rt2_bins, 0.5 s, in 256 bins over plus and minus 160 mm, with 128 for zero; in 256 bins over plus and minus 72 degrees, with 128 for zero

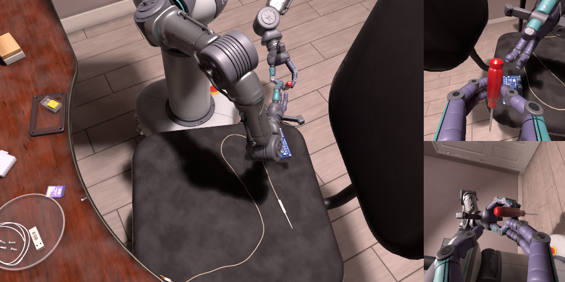R 321 -178 669, 1 100 0, 27 0 -96, 26, tips 0 -19 96, 8 18 97, -8 19 97. L 330 -132 641, 54 -69 -47, -83 -51 -20, 9, tips 0 10 96, 8 -11 97, -8 -10 97. Camera 337 -774 1344, -17 51 -85, 95 31 0

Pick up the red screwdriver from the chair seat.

0 134 128 139 92 176 127 175 128 128 128 128 128 128 128 128 128 128 128 128 128 128 128 255 128 128 128 128 128 128 128 128 128
